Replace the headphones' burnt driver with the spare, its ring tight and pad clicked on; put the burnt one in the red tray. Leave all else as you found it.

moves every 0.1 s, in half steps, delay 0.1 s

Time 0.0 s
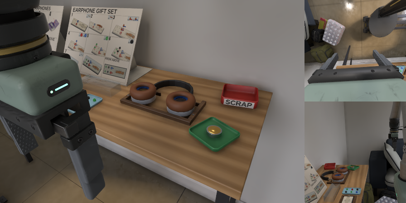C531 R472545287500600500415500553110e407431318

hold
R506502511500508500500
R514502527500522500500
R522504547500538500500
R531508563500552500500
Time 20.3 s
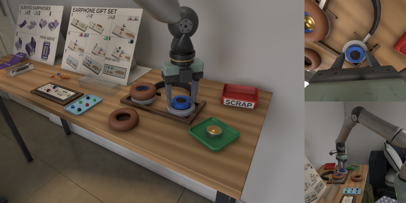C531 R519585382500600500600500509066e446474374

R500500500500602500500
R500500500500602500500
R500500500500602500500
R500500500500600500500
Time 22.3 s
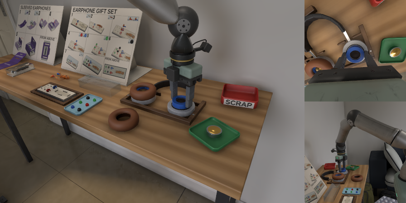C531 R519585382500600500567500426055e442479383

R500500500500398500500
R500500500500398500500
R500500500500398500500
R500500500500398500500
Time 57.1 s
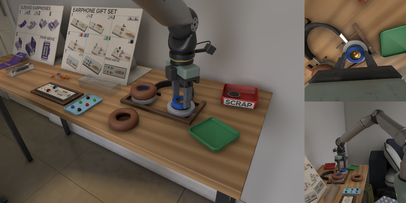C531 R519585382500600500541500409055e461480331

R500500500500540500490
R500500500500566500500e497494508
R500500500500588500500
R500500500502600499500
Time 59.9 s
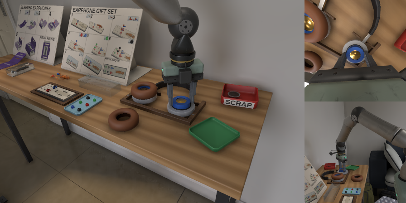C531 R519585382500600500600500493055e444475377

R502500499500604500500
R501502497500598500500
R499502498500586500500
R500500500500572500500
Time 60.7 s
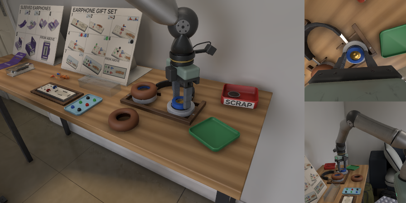C531 R519585382500600500535500406055e442480384

R500500500500514500500
hold
hold
R500500500500508500518
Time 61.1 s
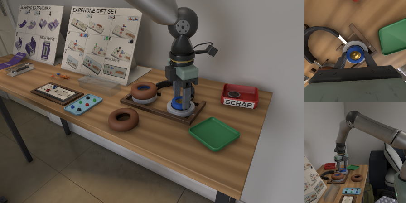C531 R519585382500600500531500405054e441480384

hold
hold
hold
hold
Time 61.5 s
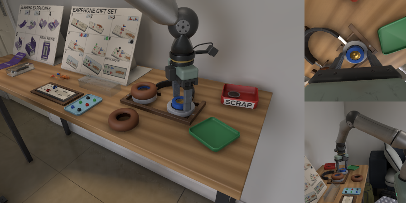C531 R519585382500600500528500404072e441480385

hold
R500482500500498500500
R495464498500494500538
R474452493500488500500
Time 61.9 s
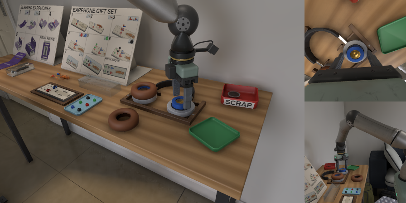C531 R519581382500600500530500405074e440477384

R450452486500486500500
R424468479500482500500
R406488475500480500500
R399498471499480503500
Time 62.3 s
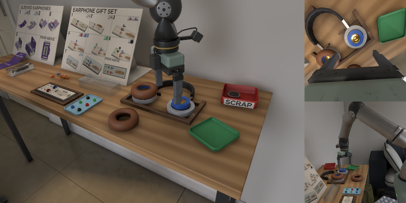C531 R503574378501600500542500409110e429462382

R399500471499480503500
R403502474500480500500
R411506476500482500500
R432516481498488501500
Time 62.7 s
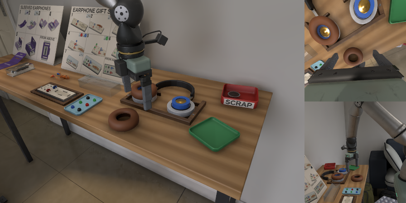C531 R481575371501600501556500417110e419451378

R455524487498492501500
R477522494499494503500
R492514497501496502500
R499508498
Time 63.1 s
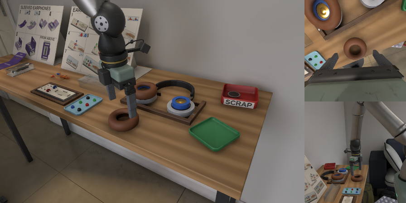C531 R475579370500600500559500420110e419450377

hold
R500502500
hold
hold
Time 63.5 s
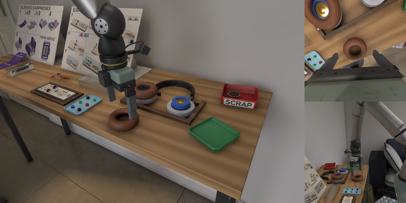C531 R475580369500600500560500420110e420450377

hold
R500510500
R500520500
R501532502
R501538502
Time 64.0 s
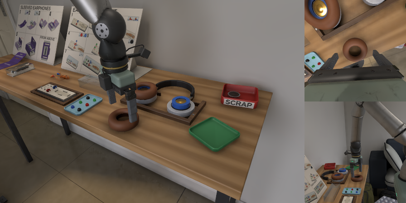C531 R475583370500600500560500420110e421451377

R500536500
R500528500
R498518501
R500510500
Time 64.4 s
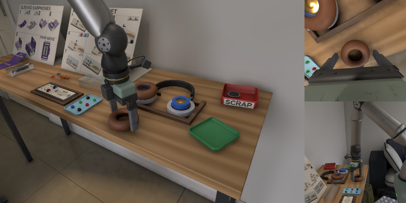C531 R475591370500600500560500420110e426456378

hold
hold
R501500502500500500460
R500500500500500500460
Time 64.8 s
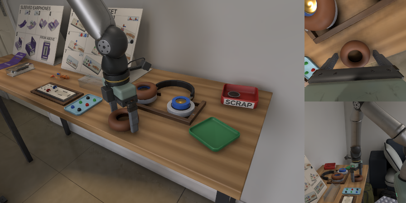C531 R475591370500600500560500420098e427457378

R500500500500500500460
R500500500500500500490
R500500500500500500490
R500500500500500500490
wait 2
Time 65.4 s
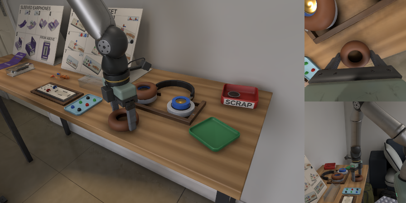C531 R475591370500600500560500420089e427457378

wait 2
R500484500
R500464500
R505446502
R516436505
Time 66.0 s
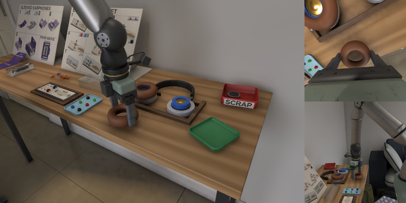C531 R475586370500600500560500420089e424454378

R542442512
R566460518
R582480523
R589494524
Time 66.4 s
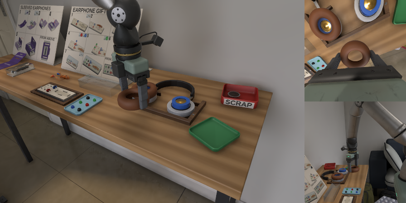C531 R489574374500600500560500420089e423454379

R590500525
R589502524
R584502524
R579506522
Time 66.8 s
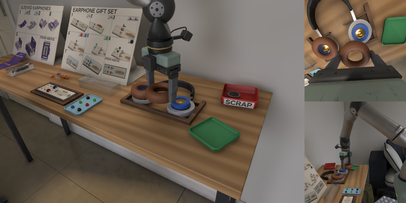C531 R508575379499600500560500420089e433466382

R563512517
R542518512
R522516507
R508510503
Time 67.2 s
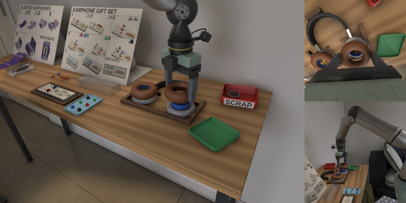C531 R518578382500600500560500420089e440474382

R503506501
hold
R500502500
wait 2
R500510500
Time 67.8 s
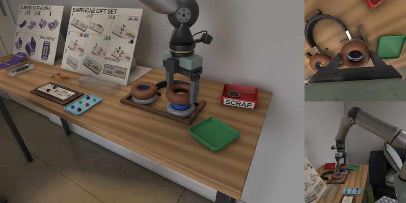C531 R519579382500600500560500420089e440475382

R502520499
R502524499
R500522500
R500520500
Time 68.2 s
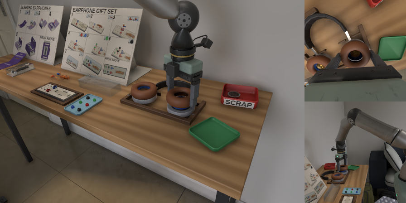C531 R519583382500600500560500420089e442478382

R500516500
R500514500
R500516500
R500522500
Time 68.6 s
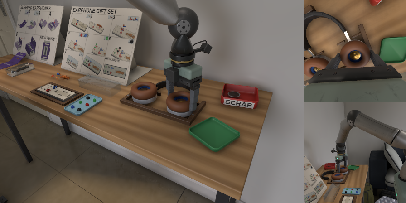C531 R519585382500600500560500420089e442479382

R500528500
R500530500
R500526500
R500518500
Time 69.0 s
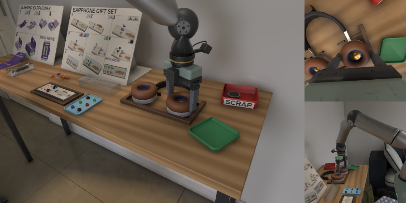C531 R519586382500600500560500420089e443479382

R500508500
R500500500
R500494500
R500490500
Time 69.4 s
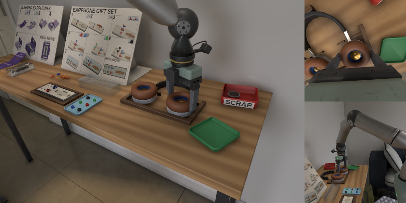C531 R519586382500600500560500420089e442479382

hold
R500494500
hold
hold
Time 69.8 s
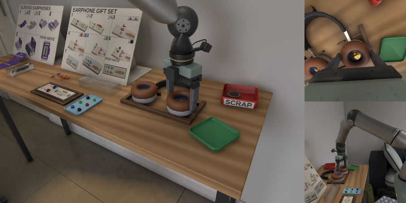C531 R519584382500600500560500420089e442478383

hold
R500502500
R500506500
R500506500
R500502500
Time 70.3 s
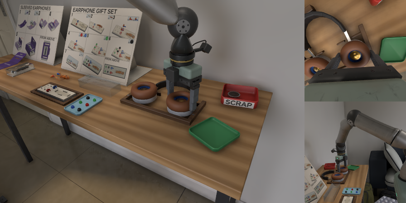C531 R519585382500600500560500420089e442479383

R500502500
R500502500500500500521
hold
hold
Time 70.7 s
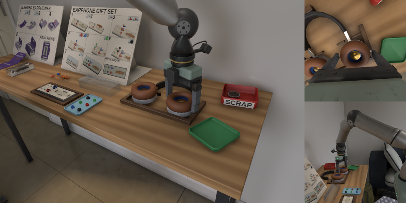C531 R519586382500600500560500420110e442479382

hold
R500498500
R500482500
R497462499
R492440497
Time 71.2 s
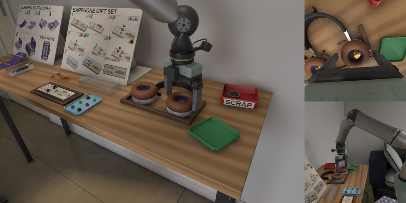C531 R519583382500600500560500420110e442478382

R484426495
R461430486
R441446477
R439466478
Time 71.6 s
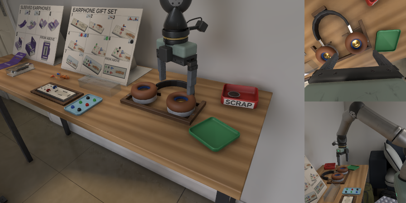C531 R513568380500600500560500420110e435467381

R451484483
R468494490
R483496493
R494498497
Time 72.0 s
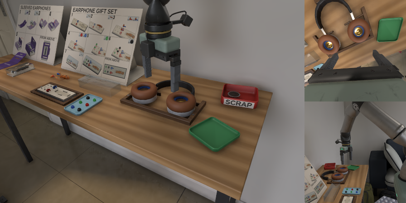C531 R503564376500600500560500420110e427458379

R497500499
hold
hold
hold
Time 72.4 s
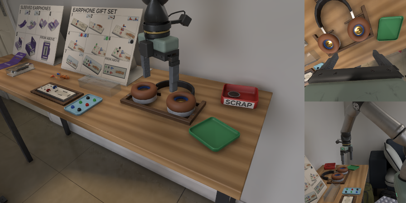C531 R503564376500600500560500420110e426457379

hold
hold
hold
hold
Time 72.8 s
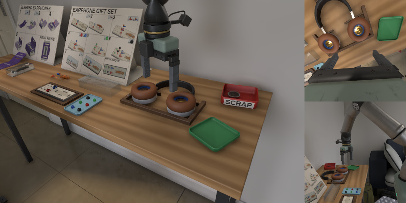C531 R503564376500600500560500420110e426457379

hold
hold
hold
hold
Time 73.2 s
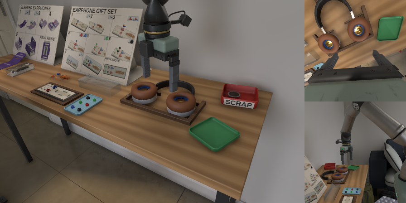C531 R503564376500600500560500420110e426457379

done
